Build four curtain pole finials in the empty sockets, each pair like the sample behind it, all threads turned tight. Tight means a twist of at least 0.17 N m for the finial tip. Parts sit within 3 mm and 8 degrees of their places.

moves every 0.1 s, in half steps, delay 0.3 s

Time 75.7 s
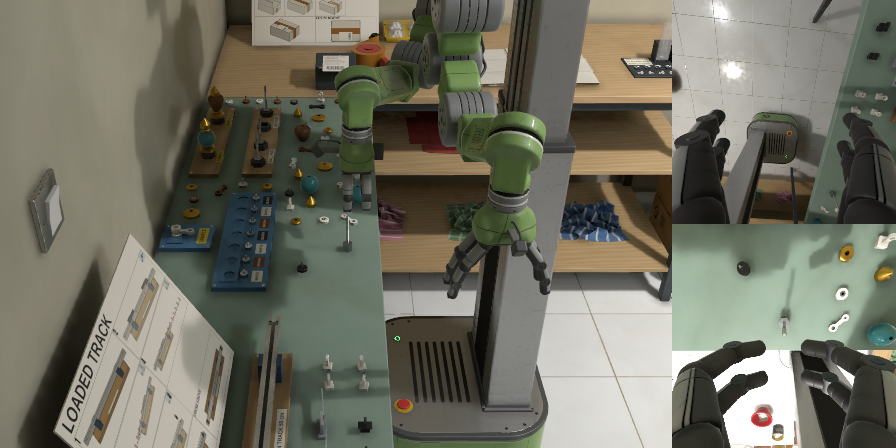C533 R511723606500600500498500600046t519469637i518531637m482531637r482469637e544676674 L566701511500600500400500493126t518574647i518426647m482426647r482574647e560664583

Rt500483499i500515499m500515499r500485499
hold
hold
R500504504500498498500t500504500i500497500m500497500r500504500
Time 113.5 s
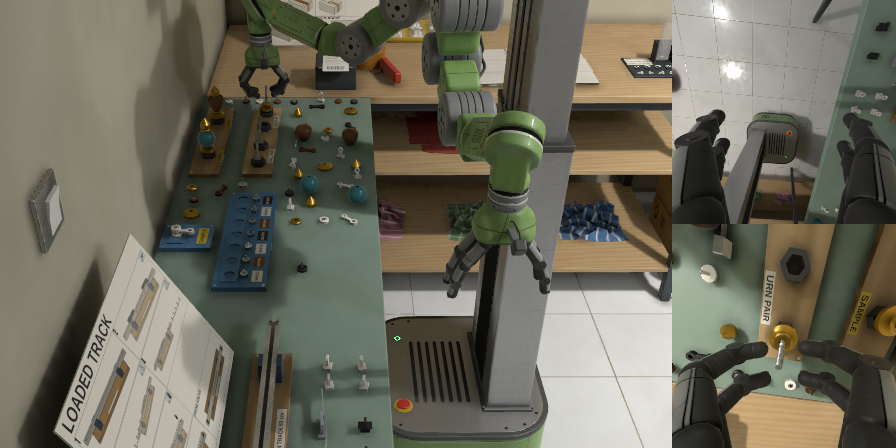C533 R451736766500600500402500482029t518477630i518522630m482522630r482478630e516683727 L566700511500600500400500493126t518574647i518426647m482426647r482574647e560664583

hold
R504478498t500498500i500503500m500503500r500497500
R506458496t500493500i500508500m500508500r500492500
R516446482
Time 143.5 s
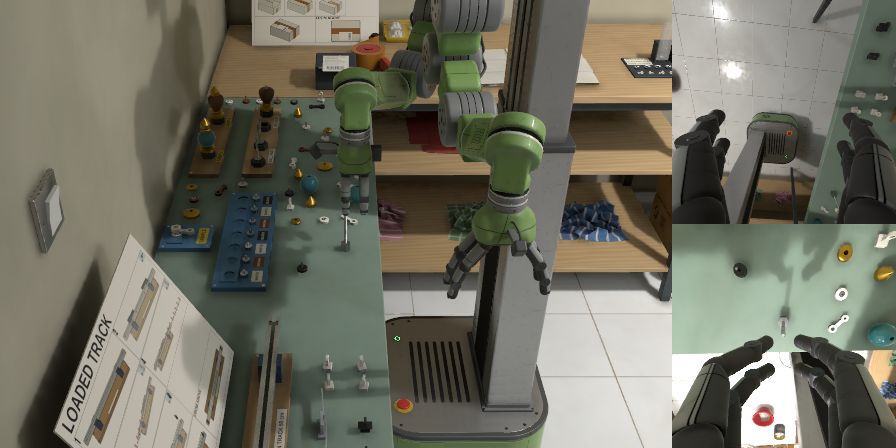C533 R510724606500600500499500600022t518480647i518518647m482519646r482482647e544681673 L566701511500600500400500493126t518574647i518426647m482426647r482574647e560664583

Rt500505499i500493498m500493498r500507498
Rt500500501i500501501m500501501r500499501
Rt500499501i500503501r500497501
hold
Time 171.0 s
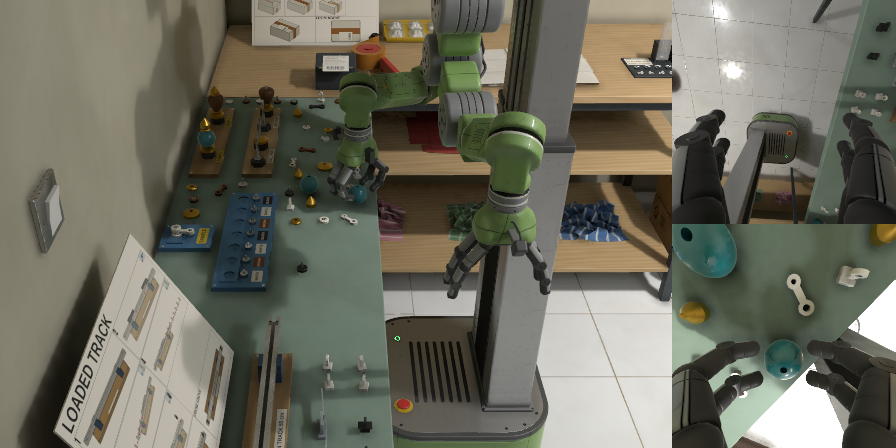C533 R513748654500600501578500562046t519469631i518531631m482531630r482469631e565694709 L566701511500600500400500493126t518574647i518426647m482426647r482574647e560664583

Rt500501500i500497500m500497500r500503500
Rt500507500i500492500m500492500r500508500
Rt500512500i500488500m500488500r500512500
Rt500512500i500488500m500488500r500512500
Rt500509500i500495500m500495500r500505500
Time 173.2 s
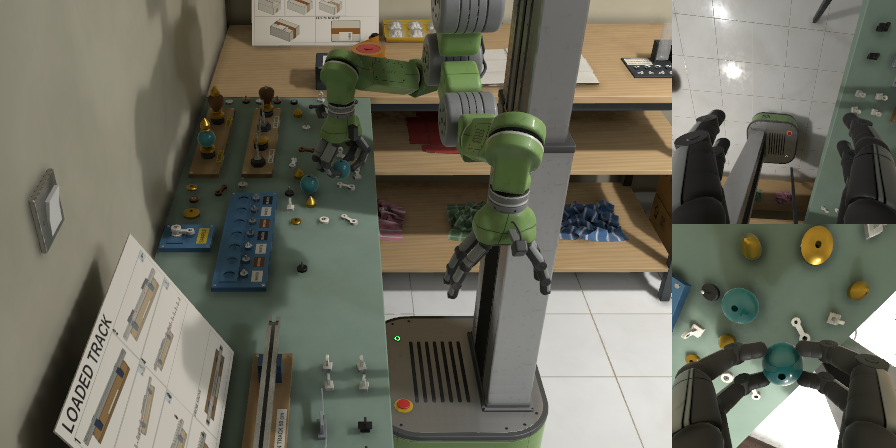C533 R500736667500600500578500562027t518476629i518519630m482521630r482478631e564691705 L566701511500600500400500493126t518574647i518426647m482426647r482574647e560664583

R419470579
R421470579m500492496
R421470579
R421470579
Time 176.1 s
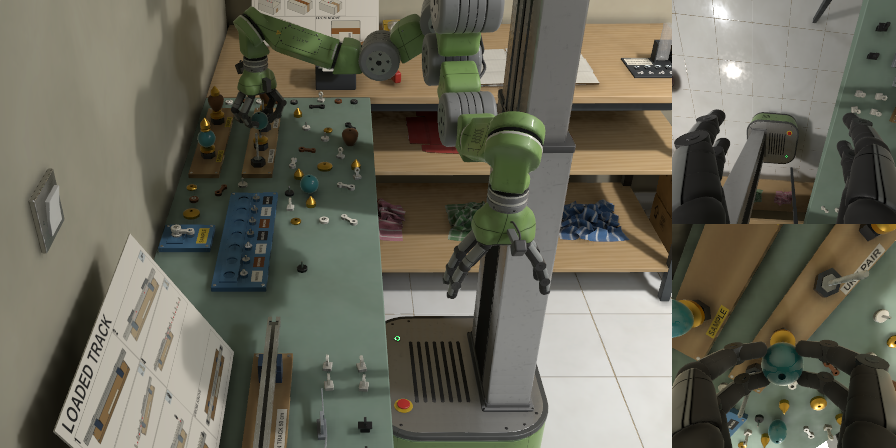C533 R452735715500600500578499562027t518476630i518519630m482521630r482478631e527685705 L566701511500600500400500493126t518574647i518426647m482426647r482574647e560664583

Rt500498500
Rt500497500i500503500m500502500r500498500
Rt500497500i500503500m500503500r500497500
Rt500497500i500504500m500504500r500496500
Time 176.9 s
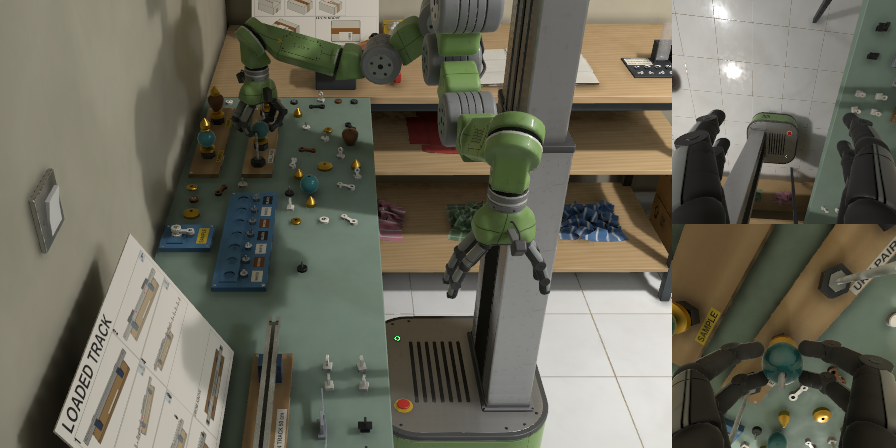C533 R452739715500600500578500562035t518473630i518523630m482524630r482474631e528685705 L566701511500600500400500493126t518574647i518426647m482426647r482574647e560664583

hold
R502482500
R502462498t500502500i500498500m500499500r500502499
R506444490e498488498
R516438478500498500500e504490494
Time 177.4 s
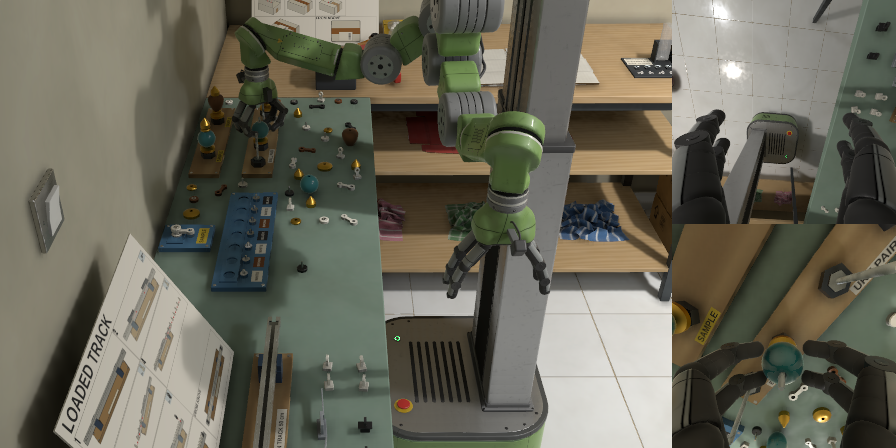C533 R452739715500600500578500562038t518473631i518527630m482526630r482473631e528685705 L566701511500600500400500493126t518574647i518426647m482426647r482574647e560664583

R536452456500494500500r500501500
R557478437500492498500
R575500429500490498500
R585514435500488498500
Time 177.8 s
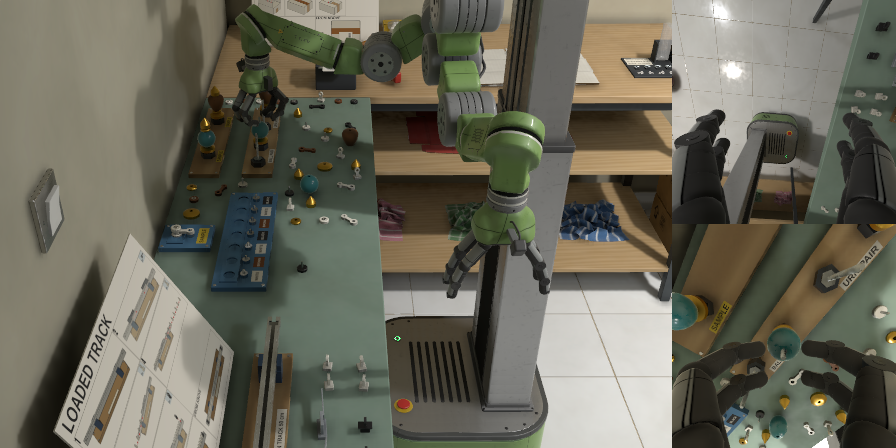C533 R454727712499600500578500563034t518475631i518525630m482526630r482474630e530683704 L566700511500600500400500493126t518574647i518426647m482426647r482574647e560664583

R592530449498488498500
R596542465498488498500
R598546479498490498500
R590544491500492500500
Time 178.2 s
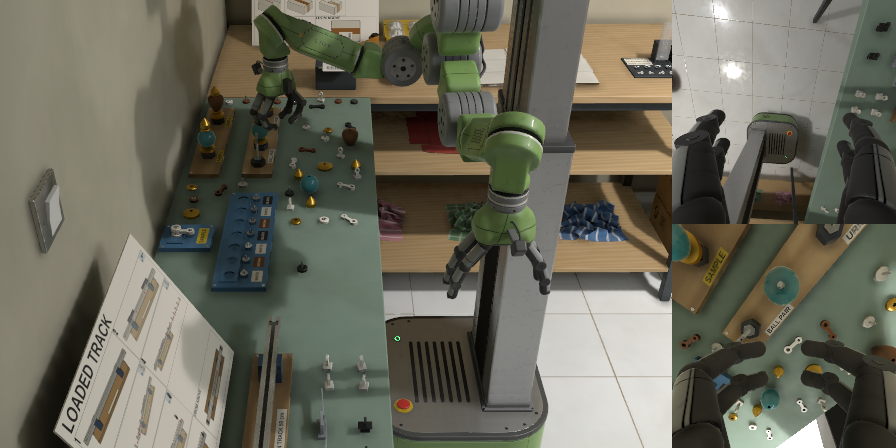C533 R469728698500600501573499569034t518475631i518525630m482526630r482475631e546687701 L566701511500600500400500493126t518574647i518426647m482426647r482574647e560664583

R572534497500494500500
R550522500498494500500
R526510502
R508504502500500498500
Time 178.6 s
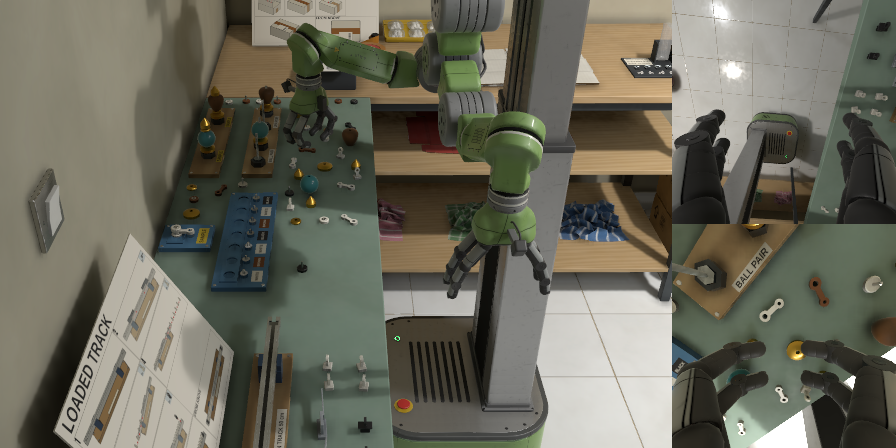C533 R488737694500600501568500573034t518475631i518525630m482526630r482475631e565690702 L566701511500600500400500493126t518574647i518426647m482426647r482574647e560664583

R500502502
hold
hold
hold
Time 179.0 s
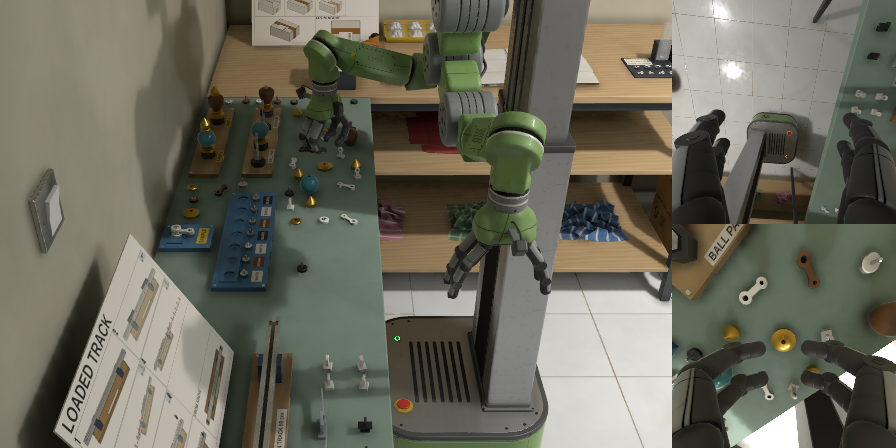C533 R493739694500600500567500574034t518475631i518525630m482526630r482475631e568690703 L566701511500600500400500493126t518574647i518426647m482426647r482574647e560664583

R500516502
R500536502
R500552502
R500556502
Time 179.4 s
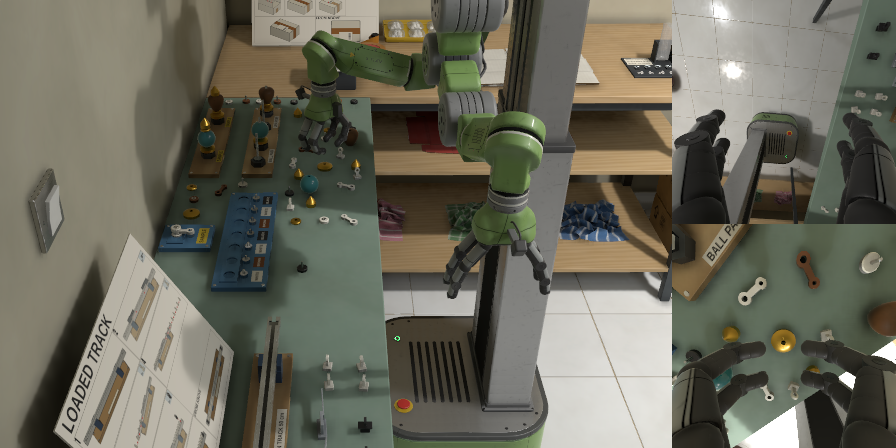C533 R493739694500600500567499574034t518475631i518525630m482526630r482475631e568690703 L566701511500600500400500493126t518574647i518426647m482426647r482574647e560664583

R500548502
R500532500
R502516500
hold
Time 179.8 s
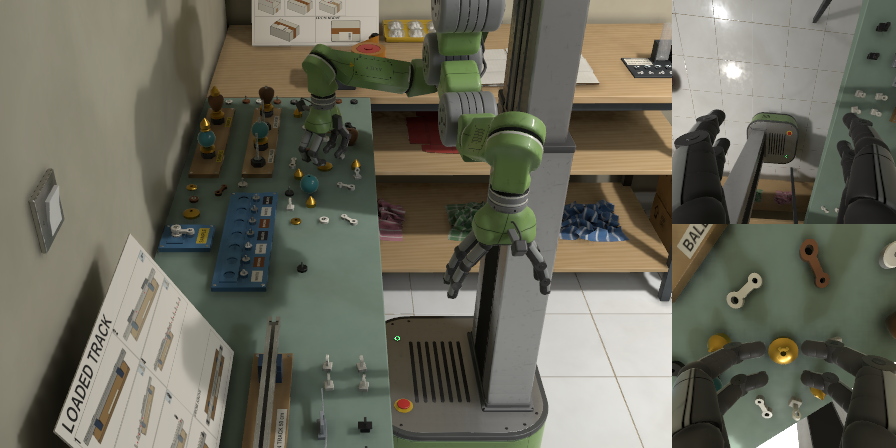C533 R493750694501600501567499574034t518475631i518525630m482526630r482475631e569693703 L566701511500600500400500493126t518574647i518426647m482426647r482574647e560664583

hold
Rt500502500i500498500m500497500r500503500
R500500502t500508500i500492500m500492500r500508500
Rt500511500i500488500m500488500r500512500
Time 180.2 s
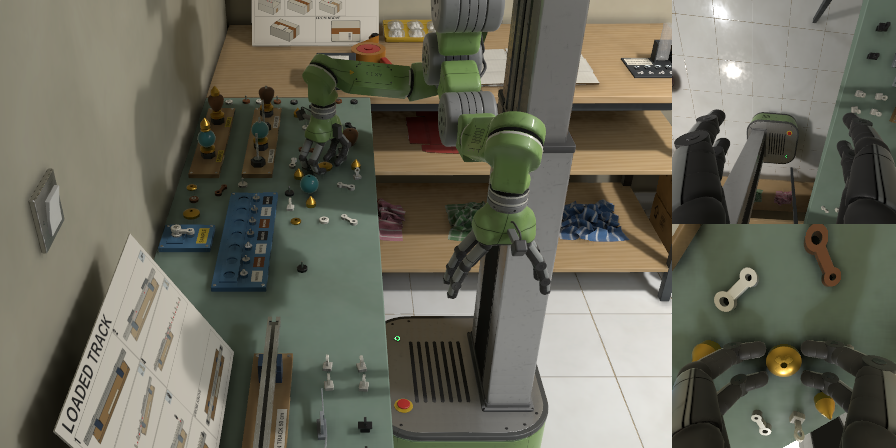C533 R493753694500600500567499574034t518475631i518525630m482526630r482475631e569693703 L566701511500600500400500493126t518574647i518426647m482426647r482574647e560664583

Rt500510500i500489500m500489500r500511500
Rt500507500i500495500m500495500r500505500
Rt500496498i500498498m500498498r500503498
Rt500498497i500494496m500494496r500506496
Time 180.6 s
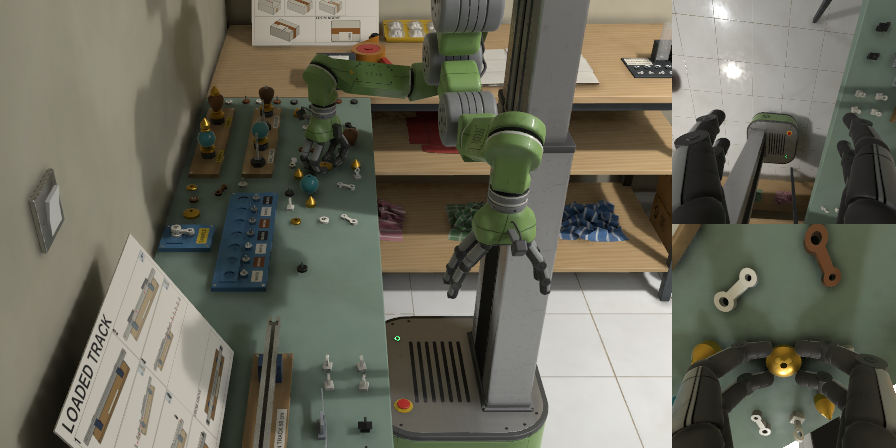C533 R493753694500600500567500574019t518483632i518517631m482518631r482482632e569693703 L566701511500600500400500493126t518574647i518426647m482426647r482574647e560664583

Rt500500496i500491494m500491494r500509494
Ri500491496m500492496
Ri500493497m500494497r500508496
Rt500501500i500495498m500496498r500507497
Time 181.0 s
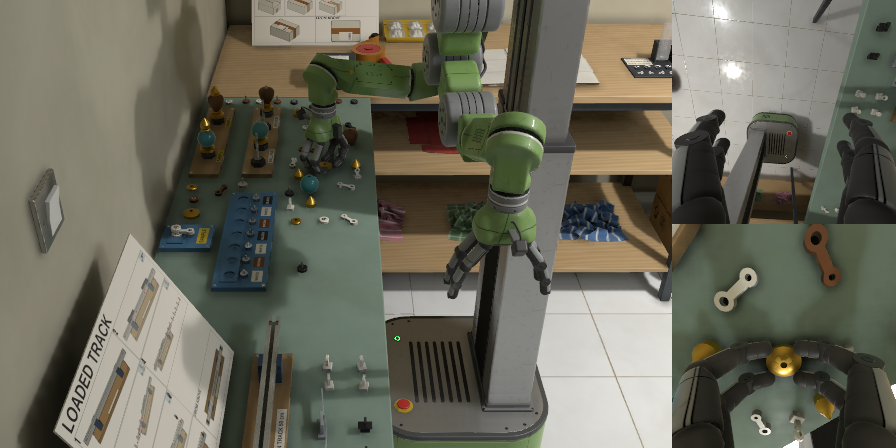C533 R493753694500600500567499574020t518481630i518517630m482516630r482482631e569693703 L566701511500600500400500493126t518574647i518426647m482426647r482574647e560664583

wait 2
R498484500
R490466500
R470446498
R450436496500504500500
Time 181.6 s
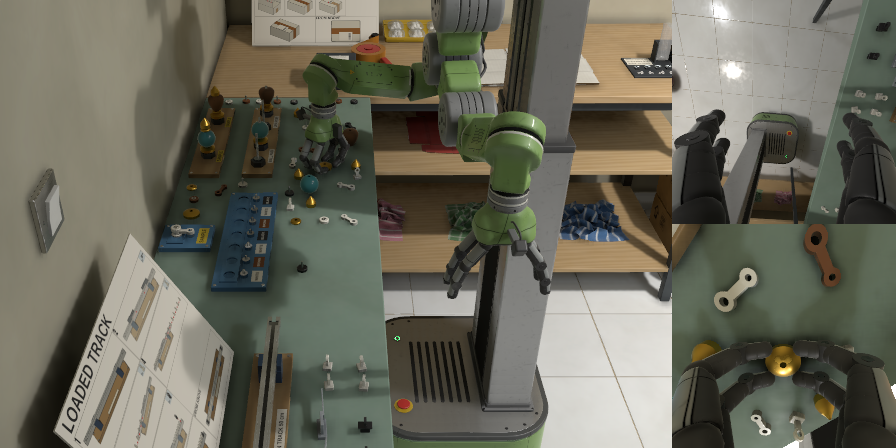C533 R493753694500600500567500574020t518481630i518517630m482516630r482482631e569693703 L566701511500600500400500493126t518574647i518426647m482426647r482574647e560664583

R430432493500506500500t500501499i500494497m500495498r500508496
R420434493500506500500t500502498i500493496m500494497
R414436493500504500500i500492496m500493497r500510495
R414440493500506500500
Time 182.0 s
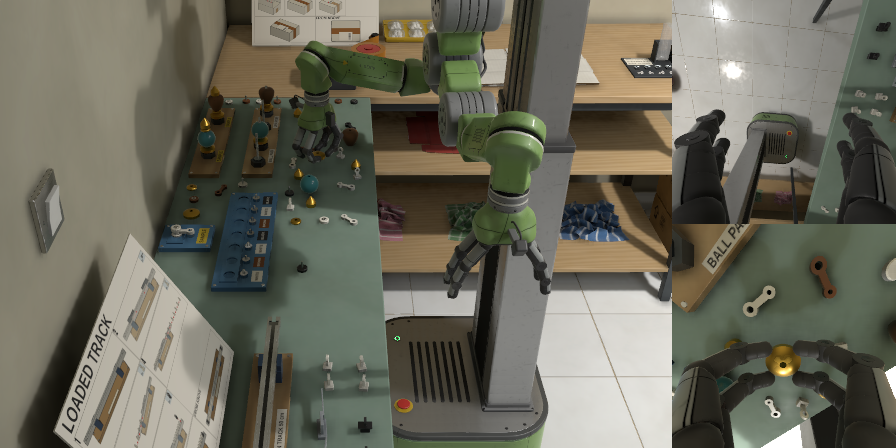C533 R486741693500600500568500573020t518481630i518517630m482516630r482482631e558691701 L566701511500600500400500493126t518574647i518426647m482426647r482574647e560664583

R416446493500506500500
R420452493500506500500
R436466495
R456478498500502502500
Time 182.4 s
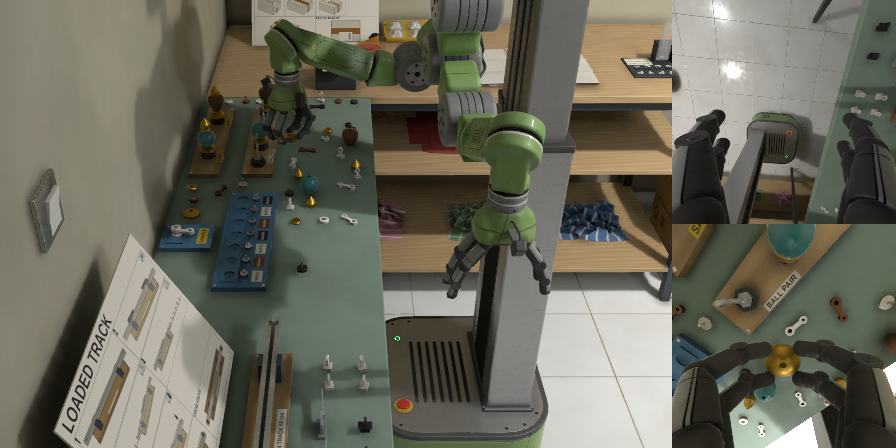C533 R467729691500600501571499570020t518481629i518517630m482516630r482482631e539685699 L566701511500600500400500493126t518574647i518426647m482426647r482574647e560664583

R480490500
hold
hold
hold
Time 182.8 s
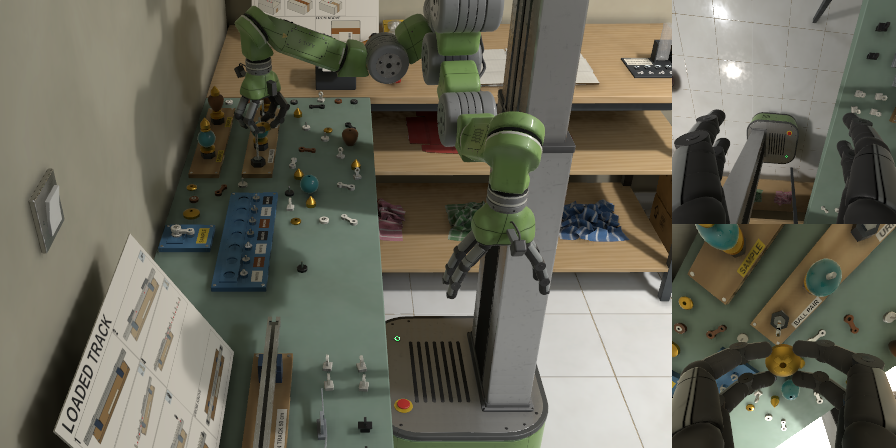C533 R455723690501600501573499569020t518481629i518517630m482516630r482482631e528681698 L566701511500600500400500493126t518574647i518426647m482426647r482574647e560664583

R492506512
R484514520
R486520518t500502499
R492520512
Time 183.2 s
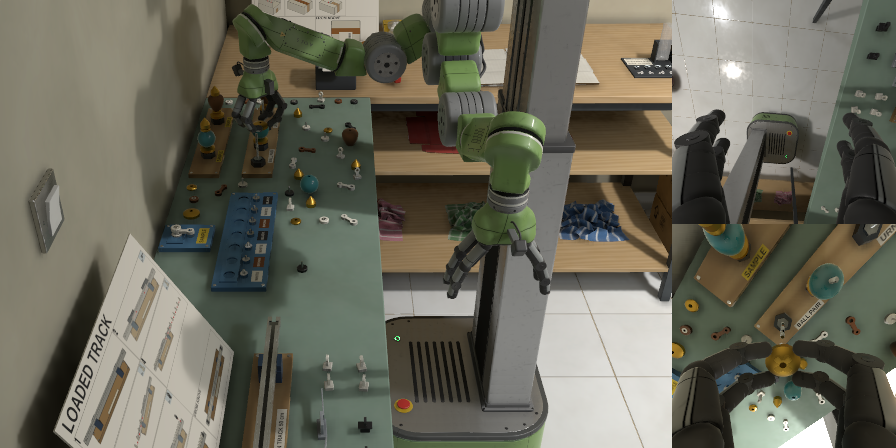C533 R455722690500600501572499569020t518481629i518517630m482516630r482482631e528682698 L566701511500600500400500493126t518574647i518426647m482426647r482574647e560664583

R498518506
R502514502
R504514502
R502518502
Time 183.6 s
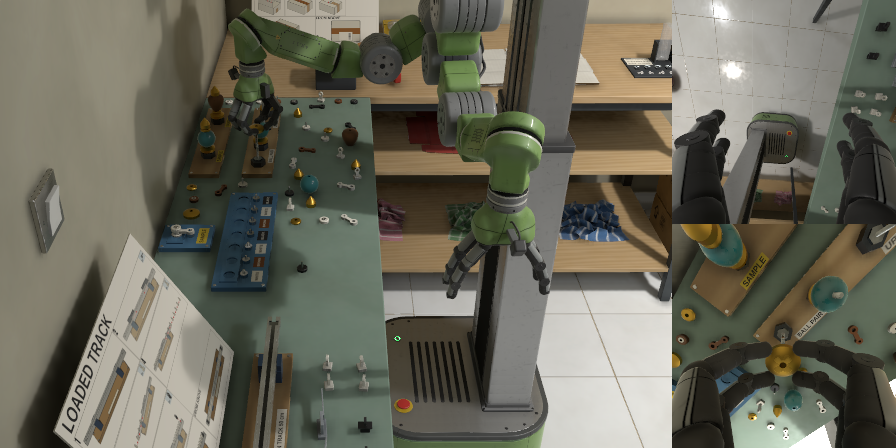C533 R452727693501600501573499569020t518481629i518517630m482516630r482482631e526683699 L566701511500600500400500493126t518574647i518426647m482426647r482574647e560664583

R502532502
R502546500
R502554500
R502554502
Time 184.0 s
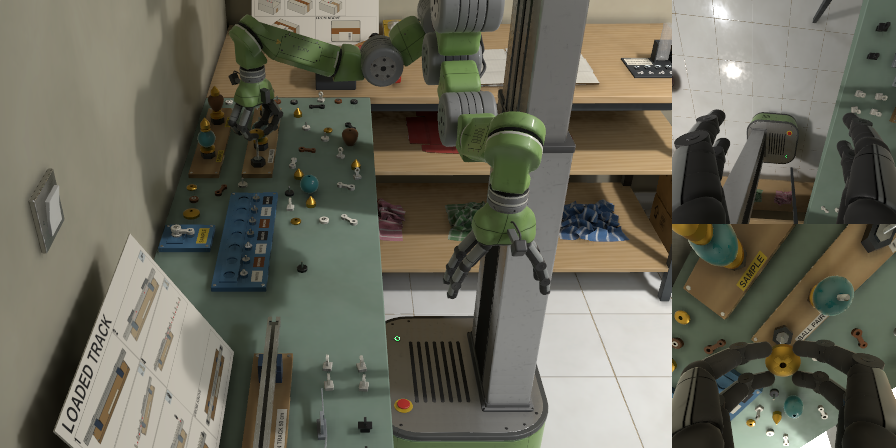C533 R452730693500600501572499569020t518481629i518517630m482516630r482482631e527684699 L566701511500600500400500493126t518574647i518426647m482426647r482574647e560664583

R502546502
R502532502i500494497m500495497r500508496
R502516500t500501500i500498499m500498499r500503499
Rt500499500i500501500m500501500r500499500
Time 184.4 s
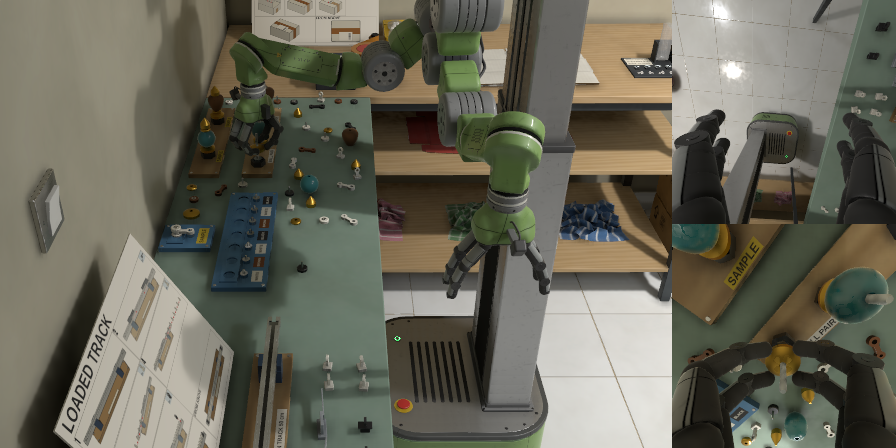C533 R452742693501600501572499569020t518481629i518517630m482516630r482482631e528688699 L566701511500600500400500493126t518574647i518426647m482426647r482574647e560664583

Rt500498500
R502500502t500497500i500502500m500503500r500497500
Rt500497500i500503500m500503500r500496500
Rt500497500i500505500m500506500r500496500
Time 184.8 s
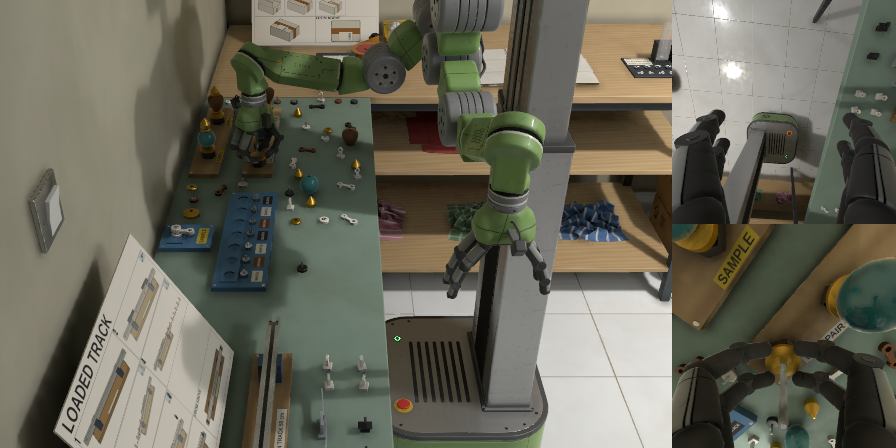C533 R452745693500600501573499569020t518481629i518517630m482516630r482482631e528689699 L566701511500600500400500493126t518574647i518426647m482426647r482574647e560664583

Rt500499501
hold
Rt500500501
hold
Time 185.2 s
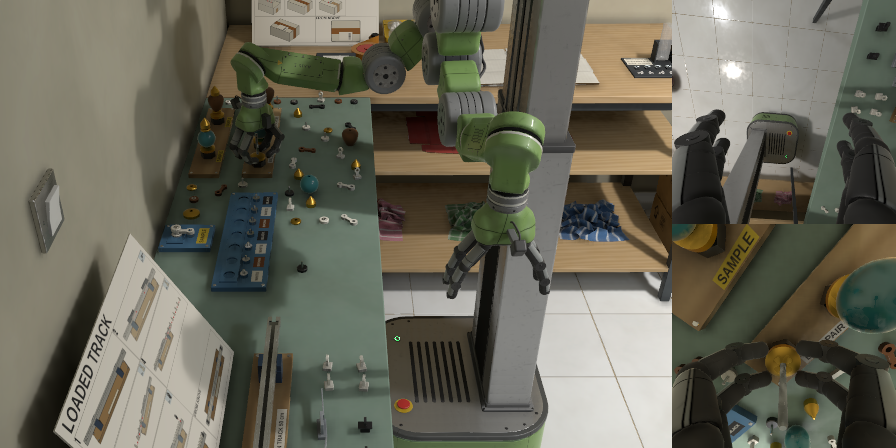C533 R452745693500600501573499569028t518477630i518521630m482521630r482478631e528689699 L566701511500600500400500493126t518574647i518426647m482426647r482574647e560664583

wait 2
R502480502t500498500i500503500m500502500r500498499
R502460502t500492500i500508500m500508500r500492499
R504434500498502500500i500508500
R508418496r500494500
R518424486500508500500
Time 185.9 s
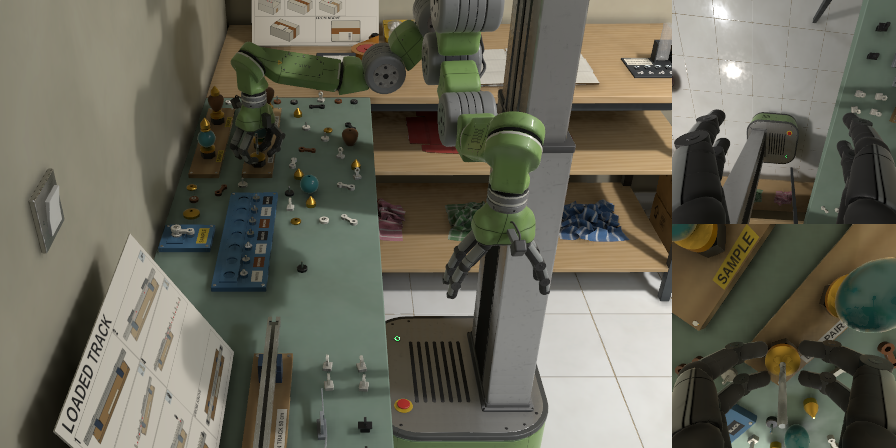C533 R452743693500600501572499569032t518476630i518524630m482524630r482476631e528688699 L566701511500600500400500493126t518574647i518426647m482426647r482574647e560664583

R536448472500516498500
R556476455500526498500
R573496441500534498500
R583514435500538500500
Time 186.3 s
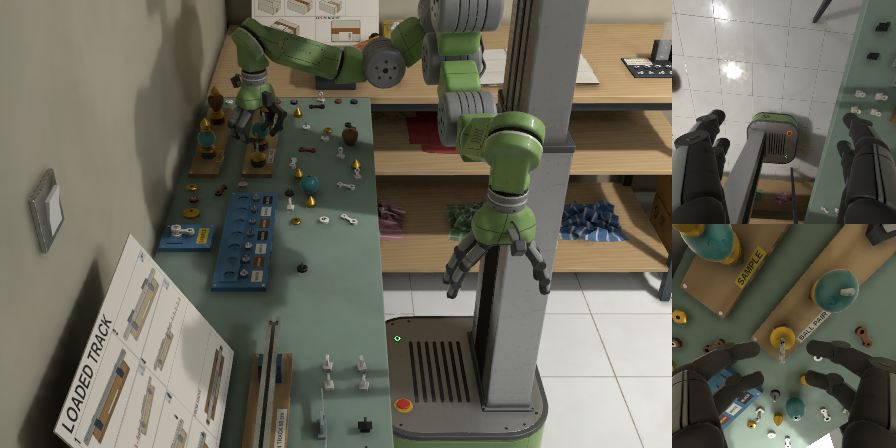C533 R454728691500600500575500566046t518469630i518531630m482531630r482470630e530684698 L566701511500600500400500493126t518574647i518426647m482426647r482574647e560664583

R585526433500538500500
R581532435500536498500
R575532441498534498500
R558526455498526498500
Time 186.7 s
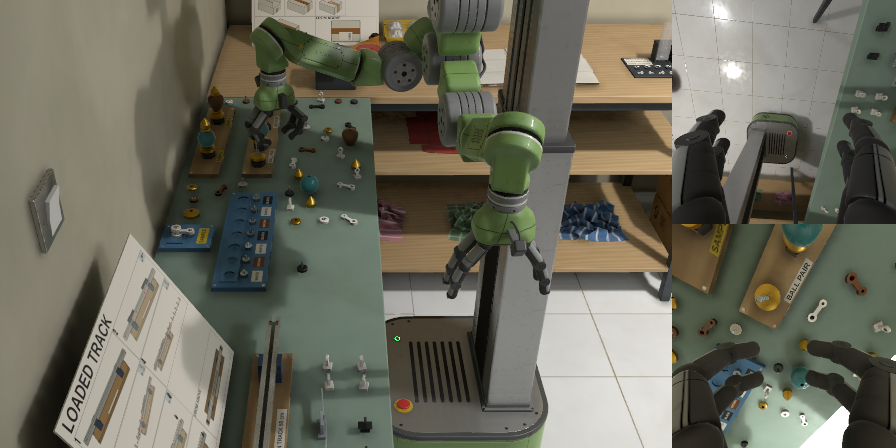C533 R469728679499600501589500546046t518469630i518531630m482531630r482469630e543689697 L566701511500600500400500493126t518574647i518426647m482426647r482574647e560664583

R540518468498518498500
R520508484
hold
hold
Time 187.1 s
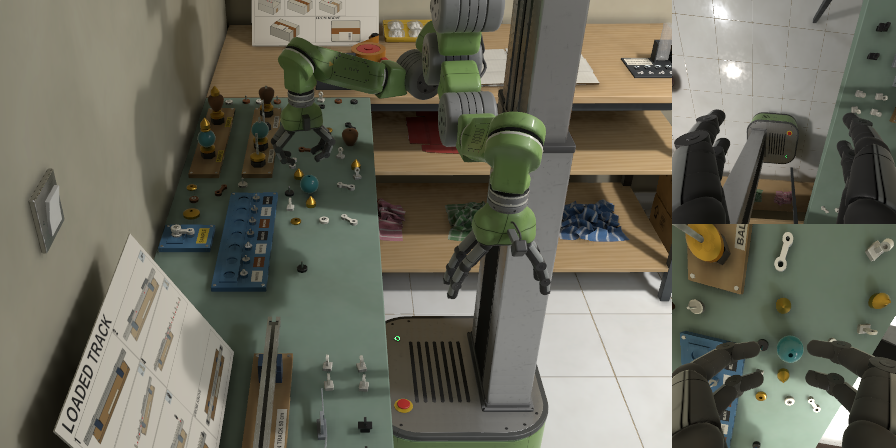C533 R483734667500600501597500525046t518469630i518531630m482531630r482469630e551693698 L566701511500600500400500493126t518574647i518426647m482426647r482574647e560664583

hold
R500500502
R500502502
R500518502
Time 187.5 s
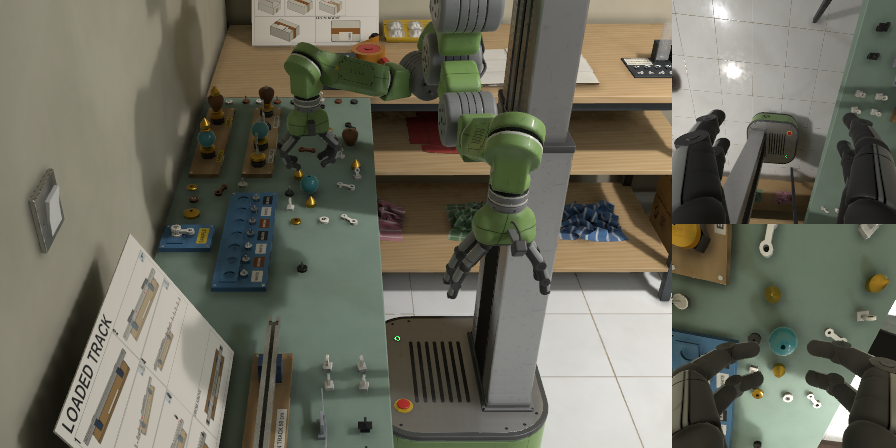C533 R485735666500600500597499523046t518469630i518531630m482531630r482469630e551693698 L566701511500600500400500493126t518574647i518426647m482426647r482574647e560664583

R500534502
R500550502
R500558502
R502550502
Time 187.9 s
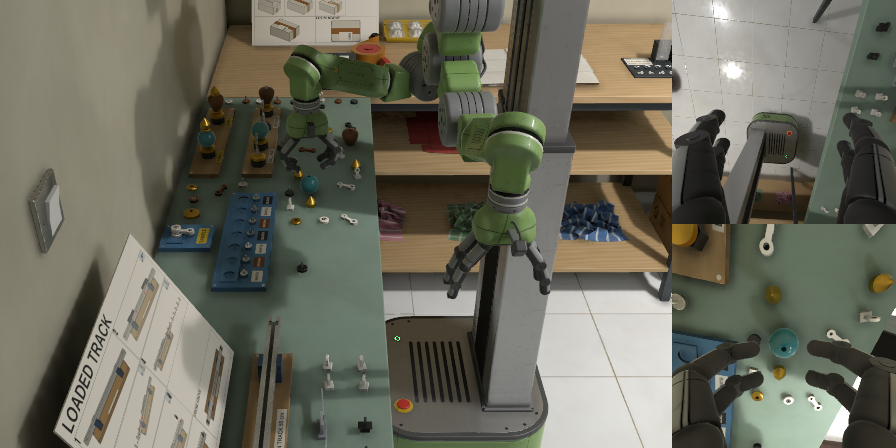C533 R484739666501600500597499523046t518469630i518531630m482531630r482469630e551694698 L566701511500600500400500493126t518574647i518426647m482426647r482574647e560664583

R502532502
R502516502
hold
hold
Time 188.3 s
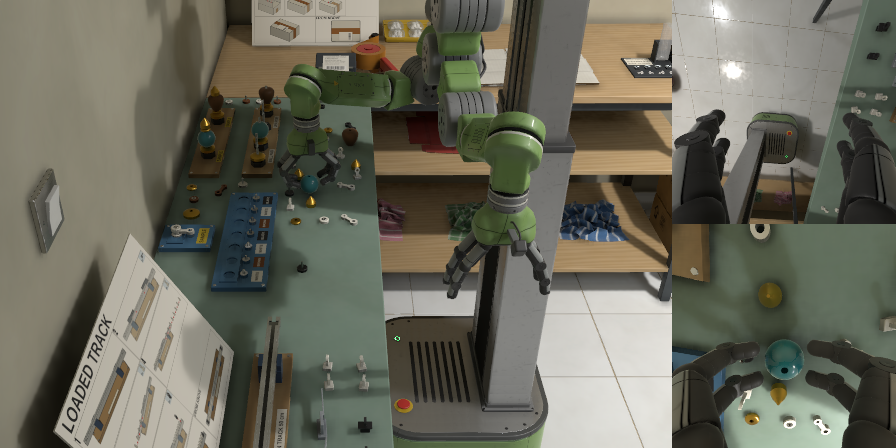C533 R484748666501600500597499523046t518469630i518531630m482531630r482469630e553696699 L566701511500600500400500493126t518574647i518426647m482426647r482574647e560664583

Rt500501500i500497500m500497500r500503500
Rt500507500i500492500m500492500r500508500
Rt500510500i500488500m500488500r500512500
Rt500513500i500488500m500488500r500512500
Ri500495500m500495500r500505500
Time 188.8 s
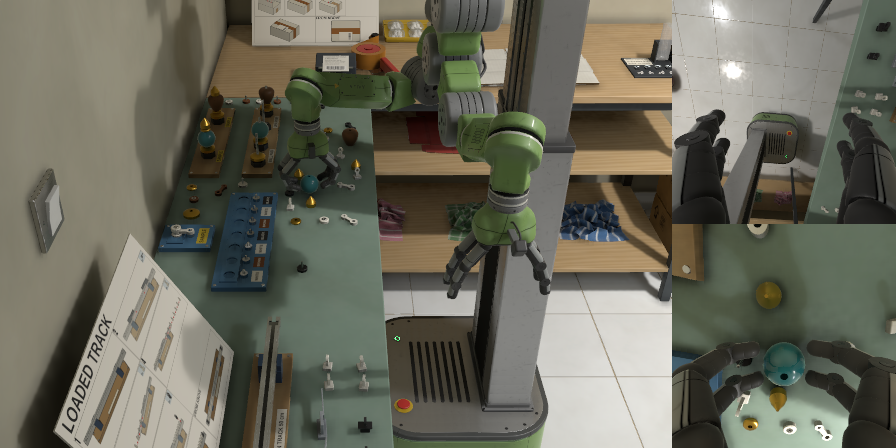C533 R484749666501600500597499523042t518470631i518528630m482528630r482472630e553696699 L566701511500600500400500493126t518574647i518426647m482426647r482574647e560664583

Rt500499500i500499499m500499499r500501499
Rt500496498i500495497m500495497r500504497
Rt500498497i500492496m500492496r500507496
Rt500501498i500491496m500491496r500509496
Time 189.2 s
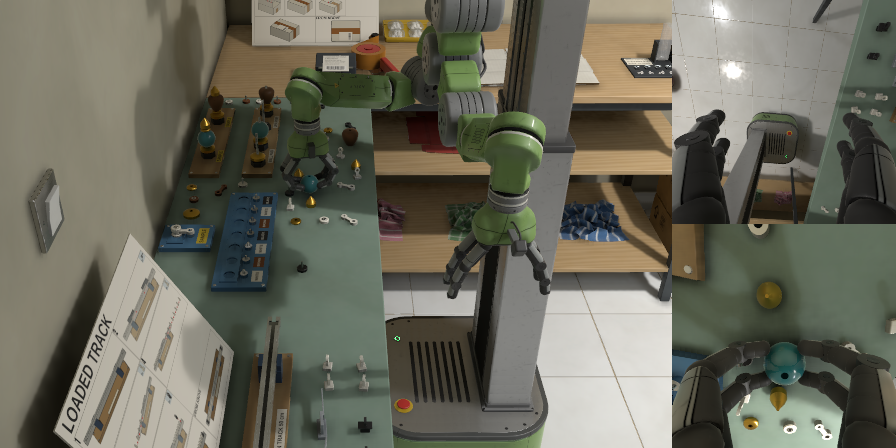C533 R484749666500600500597500523027t518479632i518522631m482522631r482479631e553696699 L566701511500600500400500493126t518574647i518426647m482426647r482574647e560664583

Rt500501499i500495498m500495498r500507497
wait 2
R498482504
R492464508
R476448520
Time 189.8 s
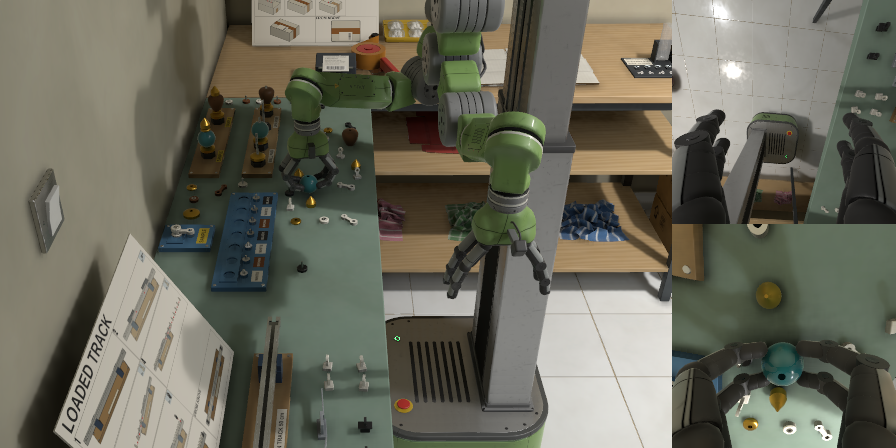C533 R484749666501600500597499523027t518477629i518520630m482520630r482477631e553696699 L566701511500600500400500493126t518574647i518426647m482426647r482574647e560664583

R458438534
R440436545m500495498r500508497
R432438551i500494498m500494498r500509497
R427440555t500502499i500493497m500493497r500510496
